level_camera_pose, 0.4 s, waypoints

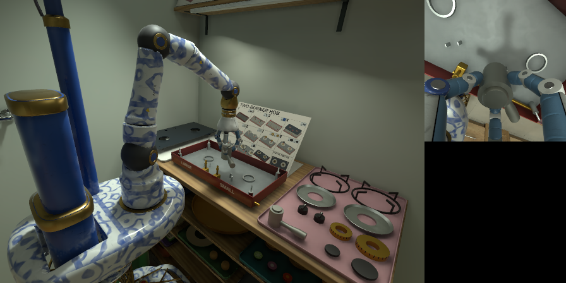R 79 384 844, 1 100 0, 73 -1 -68, 38, tips 0 -27 146, 24 14 146, -23 13 146. Base. Camera 527, 2 38 92, 100 -4 0
R520596461501600500573499432038t500500500i500500500m500500500 B500500500

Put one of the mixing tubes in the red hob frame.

R501597484501600501555500417023t500513495i483490492m516490492
